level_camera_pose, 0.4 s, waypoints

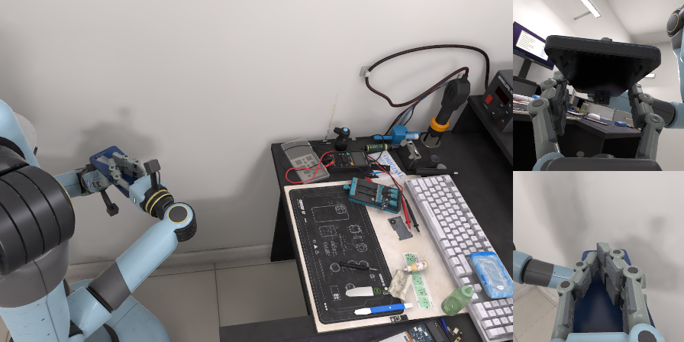R -299 747 627, -74 -5 67, 65 16 74, 0. L -288 785 621, 66 -64 -38, -64 -23 -73, 71. Camera 1656, 4 77 63, 100 -5 0
R425687407426495567565516574000 L428696405566436462436477427071

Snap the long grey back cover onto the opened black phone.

R425685407426496567565516574000 L428696405567436462436477427056
